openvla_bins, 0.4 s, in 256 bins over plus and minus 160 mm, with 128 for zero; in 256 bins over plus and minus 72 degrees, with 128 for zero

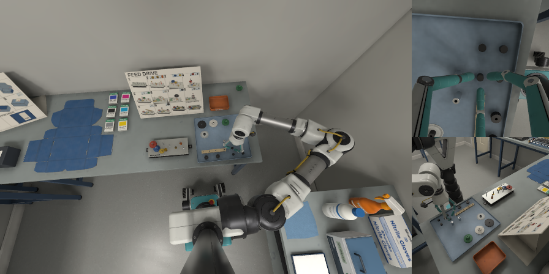R 162 60 1000, 1 36 93, -34 88 -34, 27, tips 0 -19 199, 17 10 200, -17 10 200. Base. Camera 1791, 0 -36 -93

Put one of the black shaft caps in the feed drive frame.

128 131 136 128 128 128 39 128 128 128 128 128 128 128 128 128 128 128 128
